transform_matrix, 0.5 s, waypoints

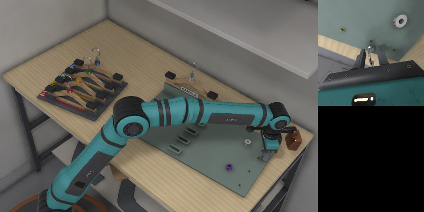R 585 -703 46, 0 0 -100, 89 46 0, 32. Camera -612 -798 1376, 65 32 -69, 46 -89 3
matrix: -0.463 0.886 0.003 0.585 0.886 0.463 0.002 -0.703 0.000 0.003 -1.000 0.046; gripper: 0.032

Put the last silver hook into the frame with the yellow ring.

matrix: -0.463 0.886 0.002 0.585 0.886 0.463 0.003 -0.703 0.001 0.003 -1.000 0.046; gripper: 0.000
